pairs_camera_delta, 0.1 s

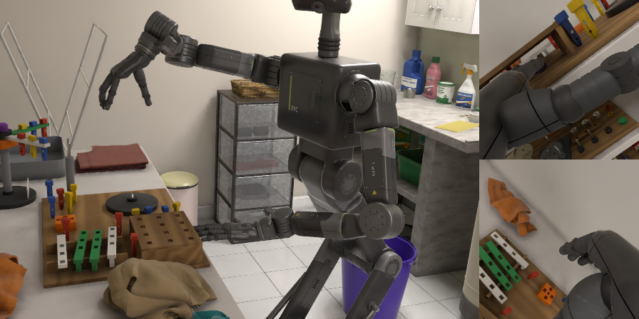R -299 -150 1506, -4 95 30, -86 13 -50, 96, tips 15 -12 123, 21 106 124, 4 106 125, -13 107 122, -28 104 102. L -69 276 1681, -60 77 22, 80 53 30, 96, tips 123 -19 41, 27 -144 97, 4 -153 102, -17 -145 97, -39 -123 85. Base. Camera 1542, 4 -95 -30

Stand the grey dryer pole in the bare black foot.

R: position x=+0 y=+0 z=+0 | L: position x=+5 y=+2 z=-7 rotation rx=+0.0 ry=-2.0 rz=-0.2 thumb thumb_x=+0 thumb_y=+0 thumb_z=+1 index index_x=+0 index_y=+0 index_z=-1 middle middle_x=+0 middle_y=+0 middle_z=+0 ring ring_x=+0 ring_y=+0 ring_z=+0 little little_x=+0 little_y=+0 little_z=+0 | base forward=+0 left=+0 turn_left=+0.0
